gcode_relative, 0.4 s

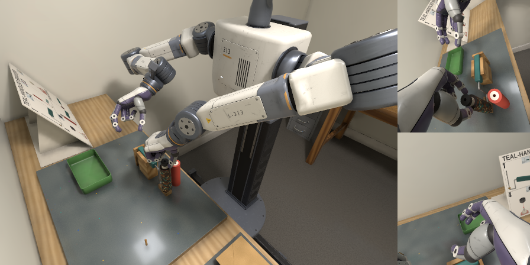R 499 -92 215, 41 58 -71, 82 -58 0, 52, tips 15 13 124, 23 80 125, 6 80 125, -10 40 66, -21 39 60. L 471 61 169, 0 0 -100, -42 91 0, 14, tips 13 -26 124, 18 -66 125, 7 -44 70, -9 -40 63, -22 -39 57. Base. Camera 705 472 647, -52 -59 -62, -77 64 4

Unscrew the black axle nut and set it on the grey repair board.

T1 G91 G1 X0.0 Y0.0 Z0.0 A0.0 B0.0 C0.0 S51.8
T2 G91 G1 X0.0 Y0.0 Z0.0 A0.0 B0.0 C0.0 S0.0
T2 M100 (thumb) -0.2 -13.6 -0.4
T2 M100 (index) 2.4 13.0 -1.8
